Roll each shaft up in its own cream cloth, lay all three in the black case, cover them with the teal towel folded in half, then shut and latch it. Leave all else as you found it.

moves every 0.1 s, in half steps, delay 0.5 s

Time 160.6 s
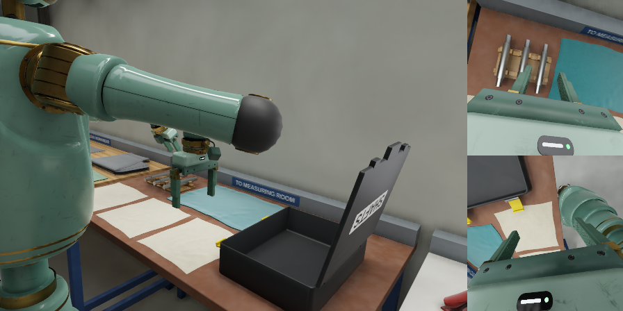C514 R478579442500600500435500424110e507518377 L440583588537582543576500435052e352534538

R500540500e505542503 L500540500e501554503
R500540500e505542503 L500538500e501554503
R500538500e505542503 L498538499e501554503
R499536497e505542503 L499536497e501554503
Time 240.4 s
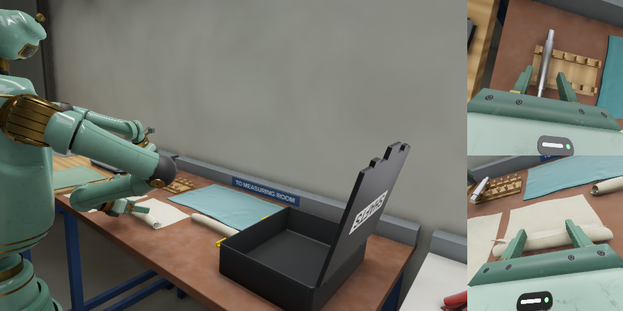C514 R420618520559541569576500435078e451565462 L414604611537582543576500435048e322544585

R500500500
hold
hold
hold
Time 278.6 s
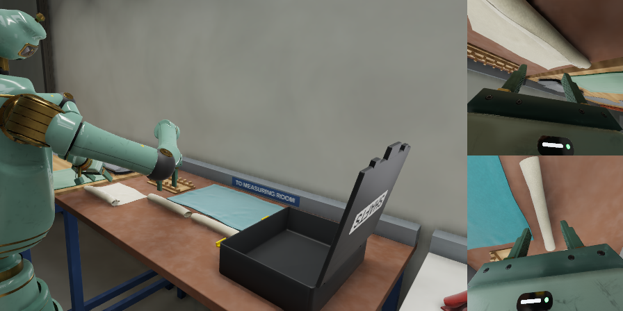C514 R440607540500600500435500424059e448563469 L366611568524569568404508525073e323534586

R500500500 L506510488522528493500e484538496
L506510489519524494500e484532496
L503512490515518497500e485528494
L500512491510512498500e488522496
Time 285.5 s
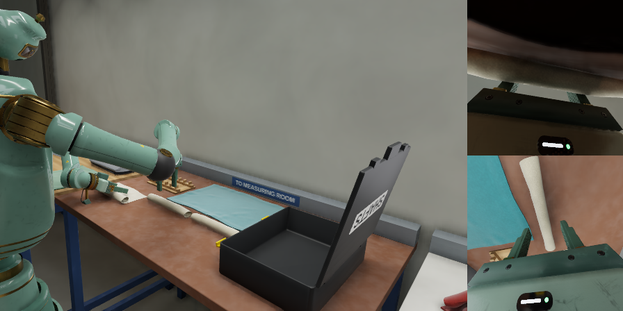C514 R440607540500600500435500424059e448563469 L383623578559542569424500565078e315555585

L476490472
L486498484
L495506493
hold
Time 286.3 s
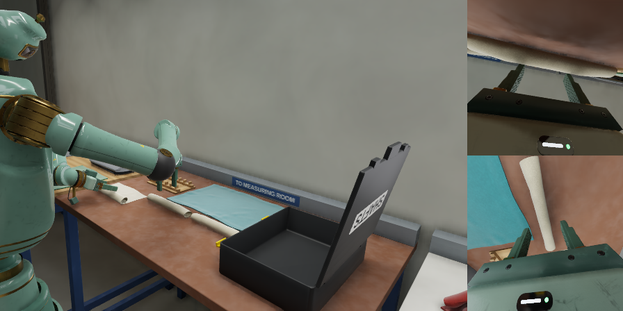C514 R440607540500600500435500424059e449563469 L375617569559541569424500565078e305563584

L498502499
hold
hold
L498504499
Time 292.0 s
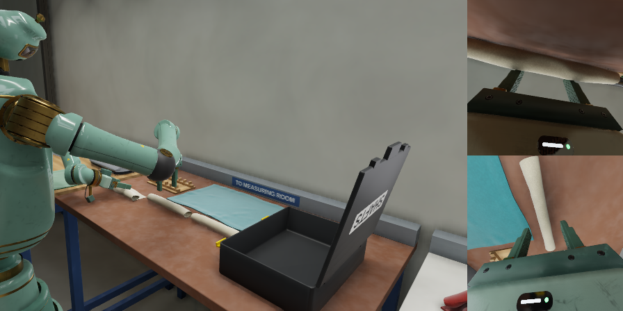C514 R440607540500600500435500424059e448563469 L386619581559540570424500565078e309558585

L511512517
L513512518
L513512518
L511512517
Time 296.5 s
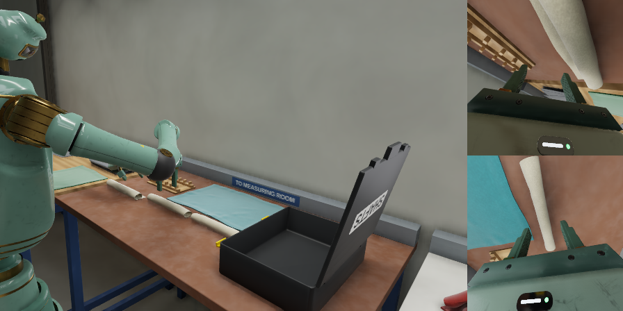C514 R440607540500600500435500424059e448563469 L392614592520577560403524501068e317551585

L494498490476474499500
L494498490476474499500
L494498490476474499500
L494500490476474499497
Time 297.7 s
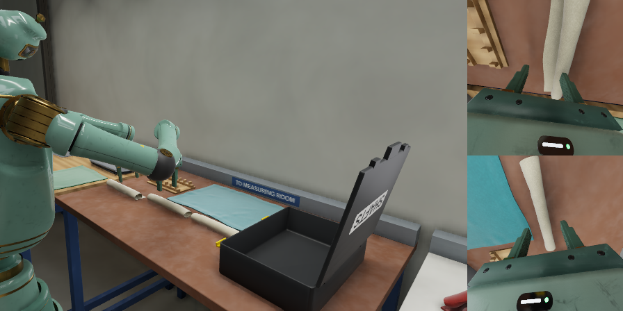C514 R440607540500600500435500424059e448563469 L388615586501598518422512438062e317550586

hold
hold
hold
L498500499
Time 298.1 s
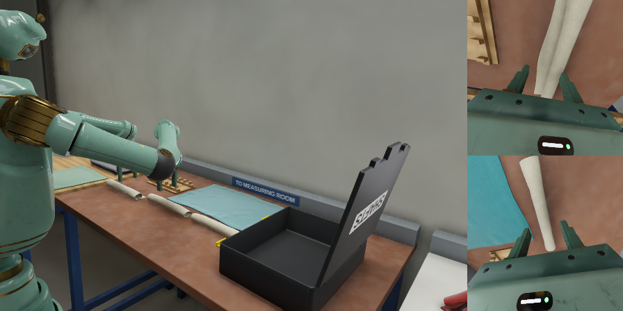C514 R440607540500600500435500424059e448563469 L388614584500600503433503426059e316550586

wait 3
L496500495500500500494
L493500492500500500482
L488500485
L485502481499500502487
L484502478
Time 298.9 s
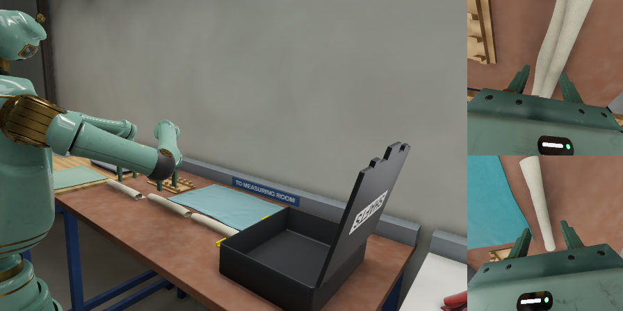C514 R440607540500600500435500424059e448563469 L388614584501600501435501424059e315550586

L483502480499500502488
L483502480
L485502481500500500496
L488506485
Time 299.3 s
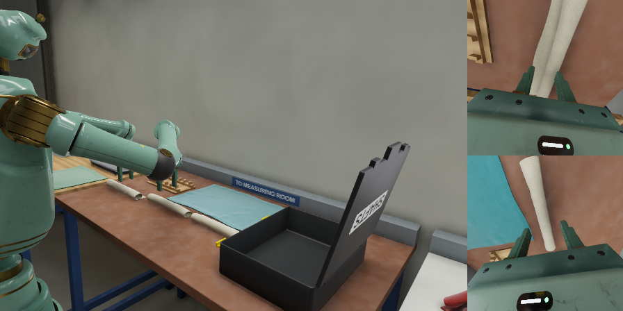C514 R440607540500600500435500424059e448563469 L386614582501600501435501424029e314550587

L490510488
L495510493
L497506496
L498502499
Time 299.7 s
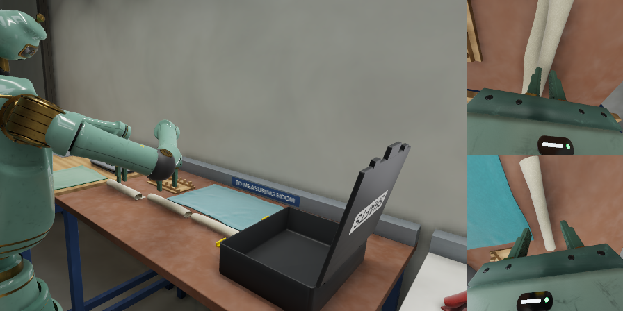C514 R440607540500600500435500424059e448563469 L382615578500600500435500424012e312550587

hold
hold
hold
L498500499
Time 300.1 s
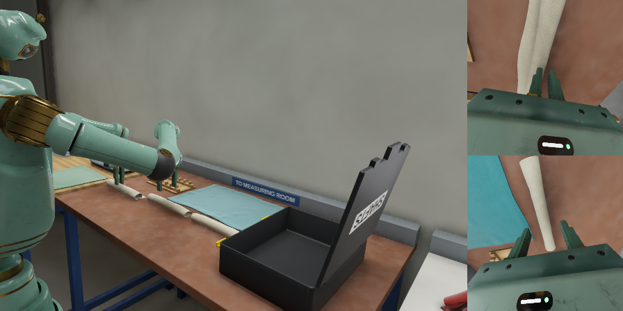C514 R440607540500600500435500424059e448563469 L381617576500600500435500424012e310551587

L498502499
L498504499
L500504500
L501504498
hold
L498504499
L498504499
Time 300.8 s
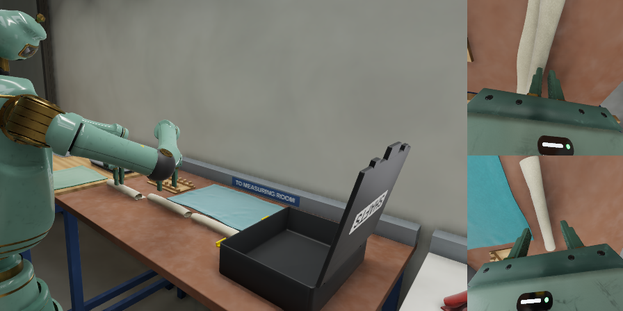C514 R440607540500600500435500424059e448563469 L381618576500600500435500424012e310551587

L498504499
L500504500
hold
hold
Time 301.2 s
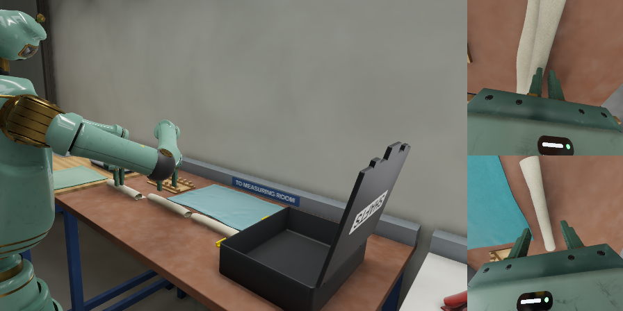C514 R440607540500600500435500424059e448563469 L381618576500600500435500424012e310552587

hold
hold
hold
L499502497
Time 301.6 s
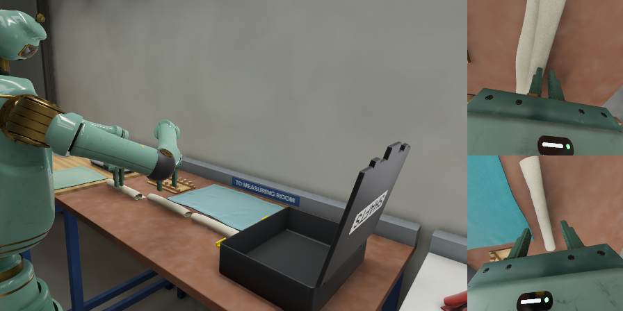C514 R440607540500600500435500424059e448563469 L381619576500600500435500424012e310552587

L499504497
hold
L500504500
L503502504
L505504507
L509504509
L510504512
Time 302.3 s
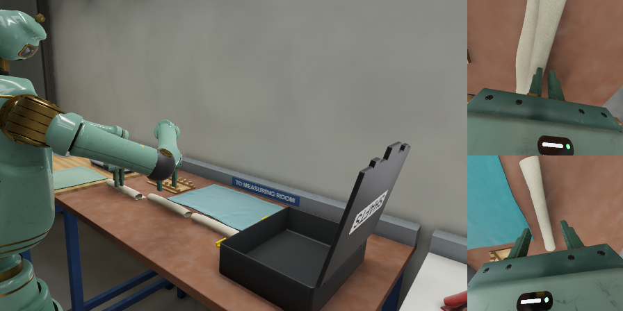C514 R440607540500600500435500424059e448563469 L381619576500600500435500424012e310553587

L510504512
L510504512
L510502512
L511504514
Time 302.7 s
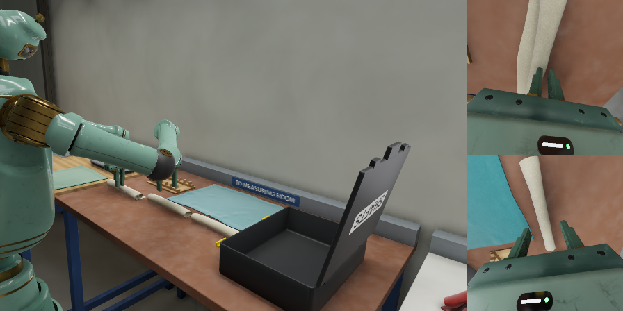C514 R440607540500600500435500424059e448563469 L381619577500600500435500424012e311553587

L511504514
L510504512
L510502512
L510502512
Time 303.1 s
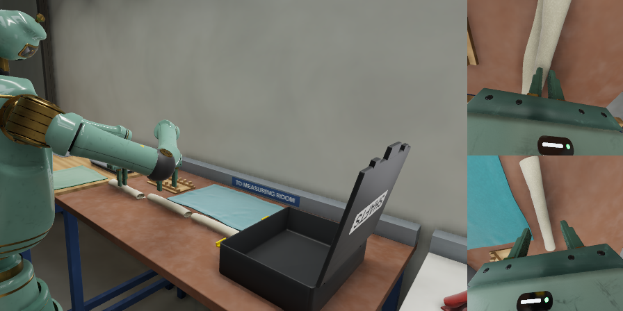C514 R440607540500600500435500424059e448563469 L384619579500600500435500424012e312553586

L511504514500500500497
L511504514
L511504514500500500503
L510504512
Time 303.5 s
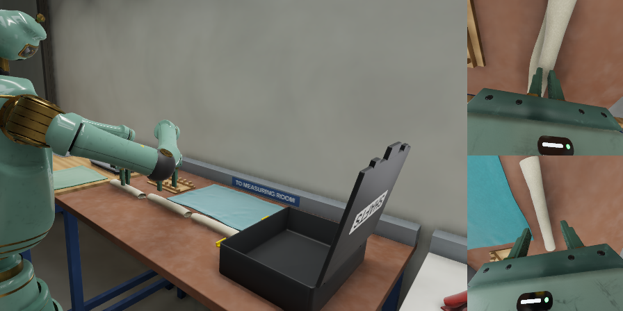C514 R440607540500600500435500424059e448563469 L386620582500600500435500424012e314553586

L510504512
L510504512
L508504511
L505504507
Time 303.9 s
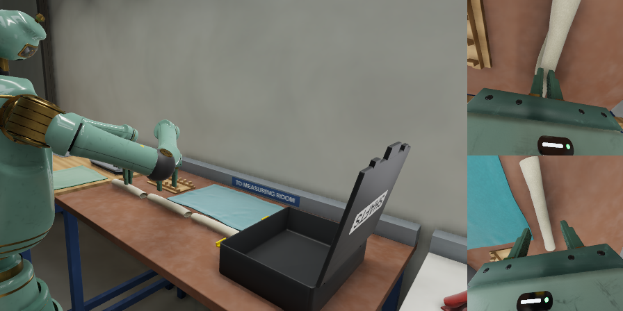C514 R440607540500600500435500424059e448563469 L388619585500600500435500424009e317553585

hold
hold
hold
hold
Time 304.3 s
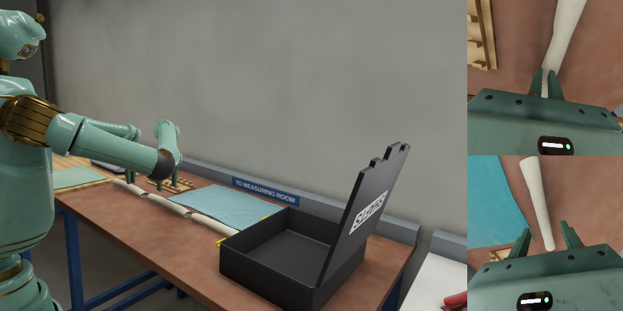C514 R440607540500600500435500424059e448563469 L390619587500600499435499424012e319553584

R500504500 L498500499
R499508502 L498496499500500500503
R499512502 L498490499
R499512502500500500497 L498484499503500499514
R499514502 L496486495
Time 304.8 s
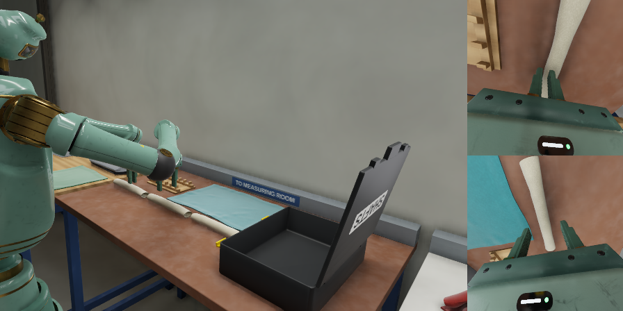C514 R440607540500600500435500424059e448563469 L391619588500600500435500424012e320553584

R499514502 L491492491500502500517
R499516502500502500500 L490496488
R499516502 L490496488500502500508
R499516502 L492500489
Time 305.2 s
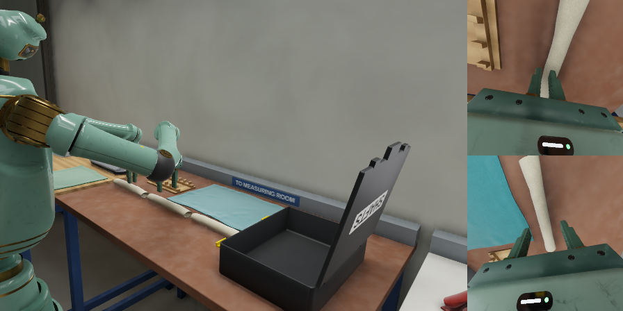C514 R440609540500600499435500424059e448564469 L391619588500600500435500424015e319552584

R499514502503500499497 L495502493
R499512502 L496506495
R500508500
R498504499 L498502499
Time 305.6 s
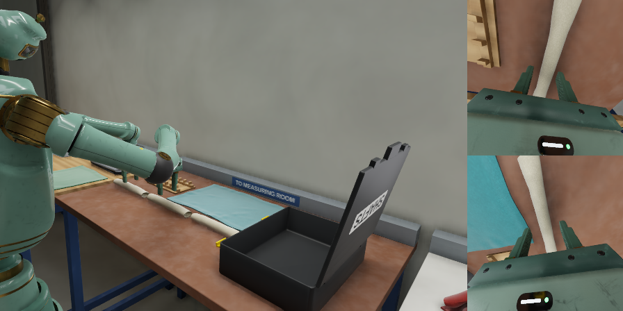C514 R440612541500600499435499424056e447565470 L390617587500600500434500424046e318551585

L500500500
hold
hold
hold
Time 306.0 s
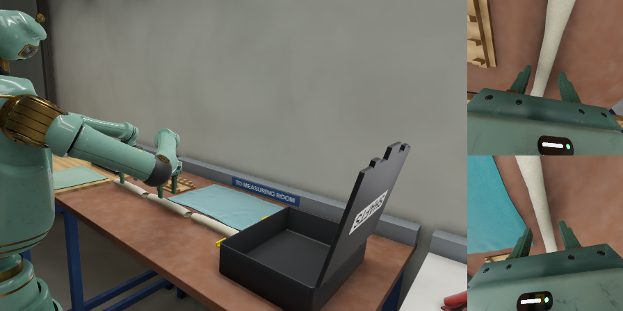C514 R440615541500600500434500425053e446567469 L389617585500600501434501425054e317552585

hold
R500504500 L501502498
R500510500 L501508498500502500500
R500518500 L498514499
R500524500500500500497 L498520499500500500496
R498526499 L500522500
R498528499 L500522500498502499494
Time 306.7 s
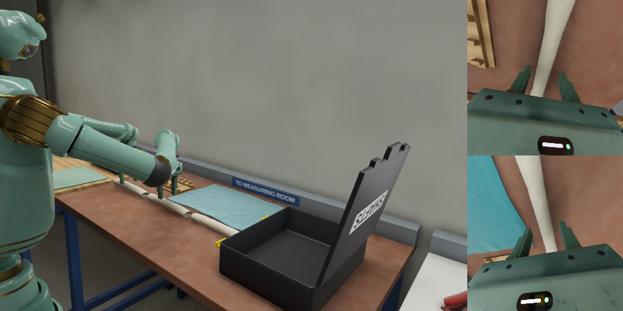C514 R440616541500600500434500425053e446568469 L388618585500600501434500425054e317552585

R498524499500500500495 L500516500
R500518500 L501512498500500500500
hold
hold
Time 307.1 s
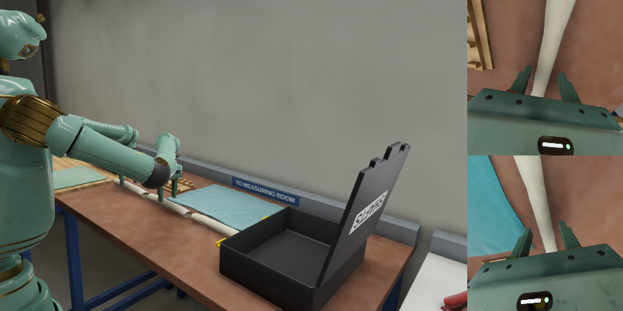C514 R440619541500600500434500425053e444570469 L389621585500600500434500425050e317554585

L498498499
R498500499500500500490 L498498499500500500489
hold
L500500500
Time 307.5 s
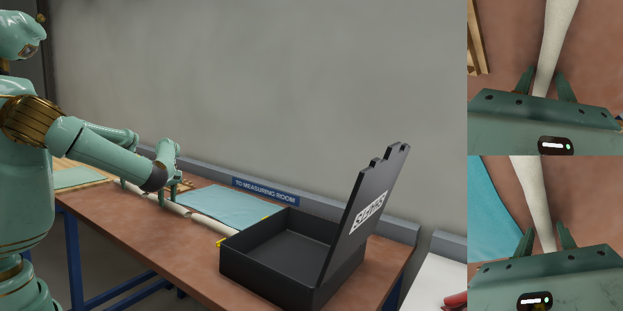C514 R440625541500600500434500425045e443572469 L389624585500600500433500426044e317556584

hold
R500500500500500500485 L498498499500500500486
hold
hold
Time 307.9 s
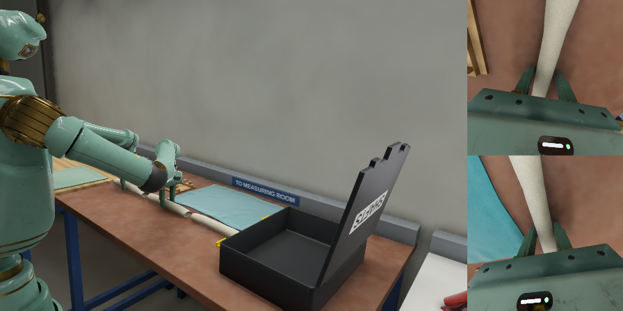C514 R440625541500600500434500425035e443572469 L389625585500600500433500426039e317556584

L501498498
R499500497500500500490 L501498498500500500490
hold
hold
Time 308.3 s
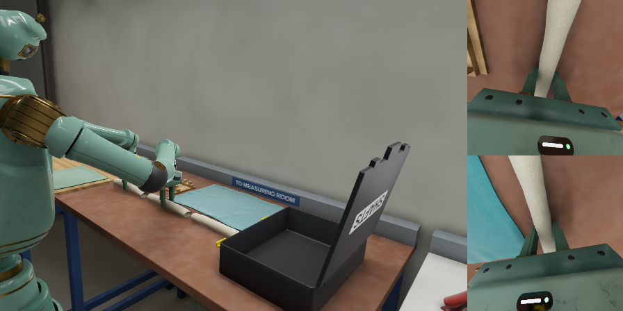C514 R440625541500600500434500425029e443572469 L389625585500600500433500426029e317556584

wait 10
R500496500 L499494497
R500492500 L499490497
R498484499 L500482500
R498476499 L500476500
R498470499 L499470497
R498468499 L496464498
R499462497501496498500 L492462498500498500500
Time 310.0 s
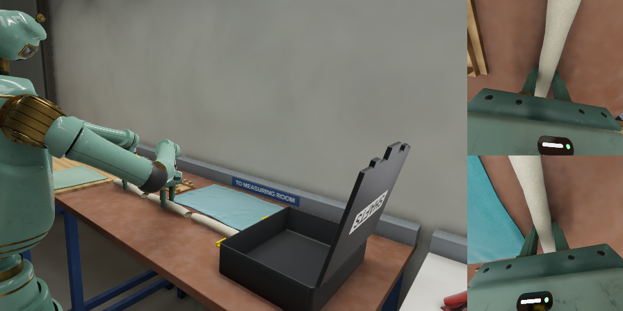C514 R440625541500600500434500425028e443572469 L389625585500600500433500426029e317556584

R499464497500490500500 L485466499500492500500
R498470495500482500500 L470474498500486500500
R498476495498474499500 L461476498500480500500
R497476492498468499500 L449478498500476500500
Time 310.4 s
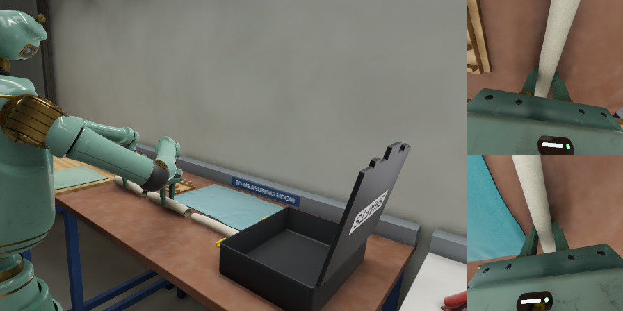C514 R440622541500600500434499425028e444571469 L389621585500600500433500426029e317554584

R497478492500466500500 L445478498500474500500
R500478491500464500500 L441480497500472500500
R499480493498462499500 L441480497500472500500
R497478492498464499500e500500500 L443480497500472500500
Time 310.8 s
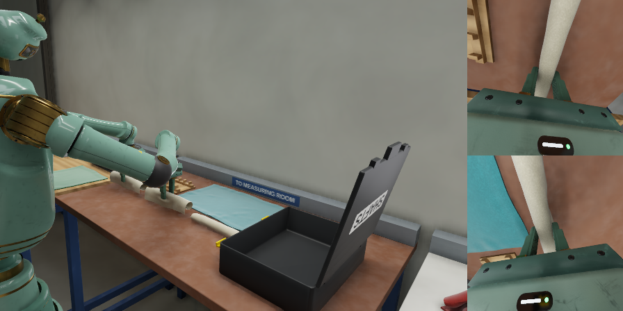C514 R440616541500600500440500420028e446568469 L386615585500600500437500422029e314551587

R497480492498464499500e501502498 L443480497500472500500
R497480492498464499500e504498497 L443480497500470500500
R499478493498464499500e504494497 L443478497500470500500
R500478491498464499500e505492496 L443478497499472502500
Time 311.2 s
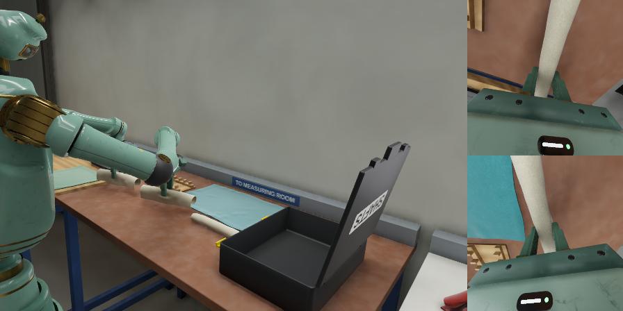C514 R440613540500600499461499408028e447566469 L375612585500600500453500412029e303547590

R498480490498464499500e505492496 L443480497499472502500
R498480490500464500500e505494496 L443480497500472500500
R499478493500464500500e506494497 L443480497502472501500
R499478493498462499500e505494498 L441480497502472501500
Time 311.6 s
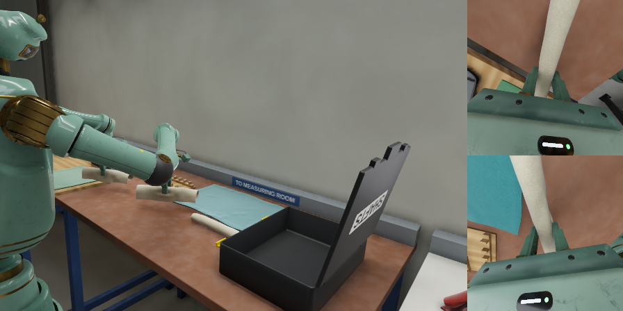C514 R440610538501600497487498401028e447566469 L363609585501600500472500404029e291544591

R499478493498462499500e505494498 L441480497500472500500
R497480492498464499500e504494497 L443480497500472500500
R498480490498464499500e505494496 L443480497499470502500
R500478491498464499500e505492496 L443478497499470502500
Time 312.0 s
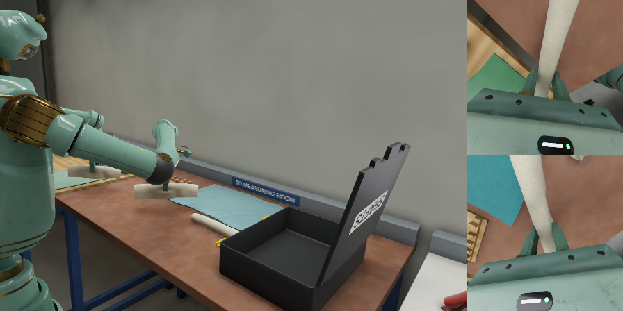C514 R440606537502600497514497401028e448565468 L351606585500600499493499400029e279541590

R499478493500464500500e506492497 L443480497500472500500
R497478492500464500500e509486496 L449482498500476500500
R497480492498464499500e512480495 L456484498500478500500
R500480491498462499500e512478495 L470486498500484500500
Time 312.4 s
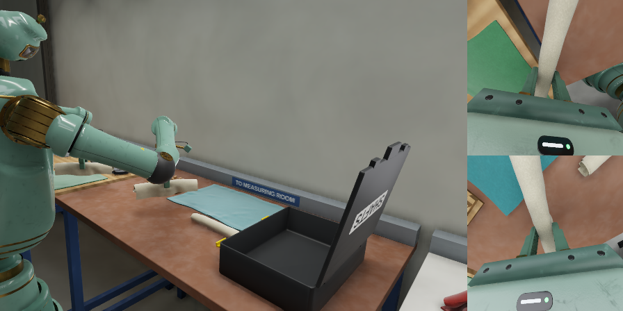C514 R440603536503600497540496408028e448565468 L339602584501600500514500401029e267538587

R500480491498462499500e512480495 L479490496500490500500
R499478493498464499500e512478495 L489492499
R499480493497466501500e509482496
R499480493497468501500e506490497
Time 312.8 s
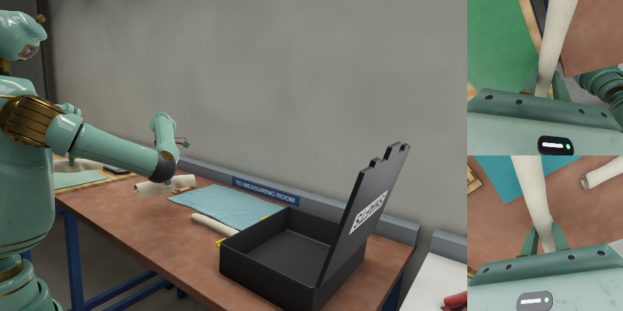C514 R440599534504600497563495422028e449563467 L327599584500600500533500406029e255535582

R499484493500472500500e505494496
R498486495500480500500e505492496
R497488496500488500500e505488498 L499494497
Re504492500
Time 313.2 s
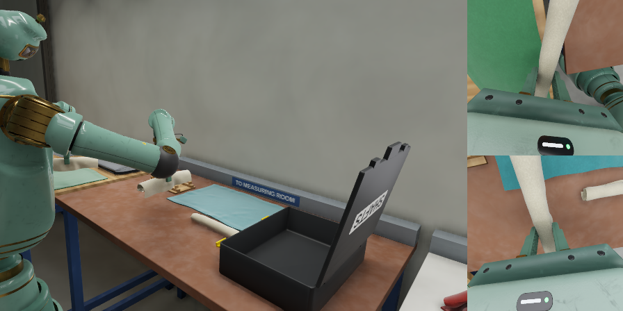C514 R440596533506600497581493442028e452559466 L323598584500600500541500409029e250534579

R499494497500498500500
hold
hold
hold
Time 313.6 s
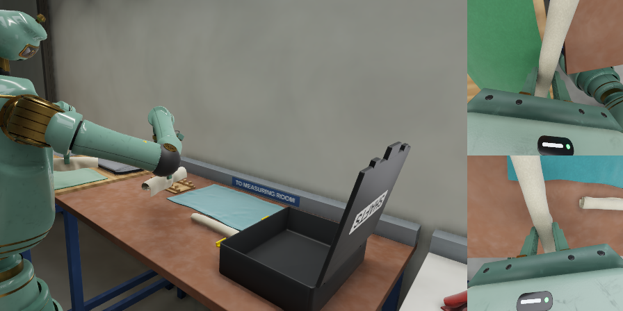C514 R440594532506600498591493460028e453558465 L323598584500600500541500409029e250534579

hold
hold
R499494497
hold
